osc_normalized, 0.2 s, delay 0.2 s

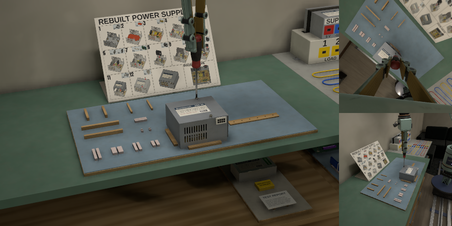R 942 -212 285, -3 3 -100, -56 -83 -1, 30. Base. Camera 914 1263 816, 7 -89 -46, -100 -6 -3

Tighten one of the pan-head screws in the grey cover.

[-0.007, -0.003, 0.000, -0.001, -0.004, -0.491, 0.76, 0.000, 0.000, 0.000]
